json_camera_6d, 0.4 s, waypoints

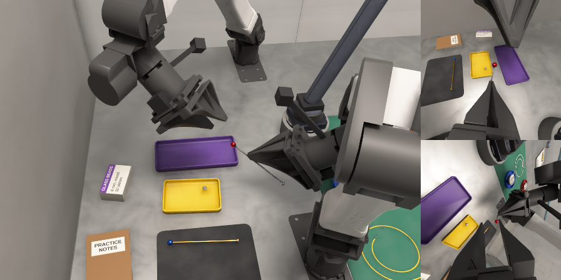R 9 -38 724, 63 72 29, 71 -38 -60, 32. L 78 26 716, -78 36 52, 25 -58 77, 2. Camera 635, 0 -69 -72
{"right": {"position": [0.009, -0.038, 0.724], "rotation": [0.317, -0.586, 0.745, 0.707, -0.378, -0.598], "gripper": 0.032}, "left": {"position": [0.078, 0.026, 0.716], "rotation": [-0.580, -0.730, -0.362, 0.250, -0.583, 0.773], "gripper": 0.002}}

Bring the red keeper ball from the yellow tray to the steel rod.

{"right": {"position": [0.021, -0.036, 0.720], "rotation": [0.246, -0.558, 0.793, 0.698, -0.466, -0.544], "gripper": 0.032}, "left": {"position": [0.080, 0.011, 0.725], "rotation": [-0.501, -0.767, -0.401, 0.292, -0.586, 0.756], "gripper": 0.000}}
